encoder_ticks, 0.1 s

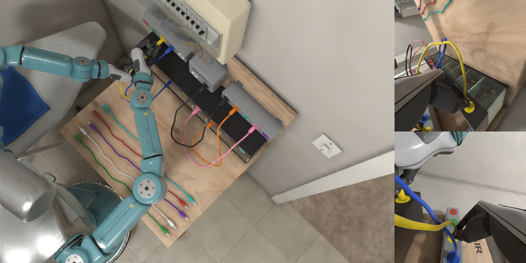R joints 112 5 -93 64 26 -19 19, 744 108 267, 91 13 -40, 6 90 43, 0, tips 15 38 126, 17 54 126, 6 44 70. L joints 124 43 -119 102 48 -24 -27, 684 165 132, 91 15 -38, -4 96 29, 0, tips 18 -37 125, 17 -53 126, 7 -44 69. Torso joints 192. Base. Camera 420 -418 1486, 17 17 -97, 71 -71 0
3327,2109,992,2775,2342,1830,2265,0,15,38,126,17,54,126,6,44,70,3463,2539,697,3207,2590,1779,1743,0,18,-37,125,17,-53,126,7,-44,69,192,0,0,2048

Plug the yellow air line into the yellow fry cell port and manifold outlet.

3328,2093,973,2721,2361,1861,2254,1,16,50,122,18,44,124,6,44,69,3458,2519,685,3160,2607,1806,1725,0,16,-46,123,18,-44,123,7,-44,69,192,0,0,2048
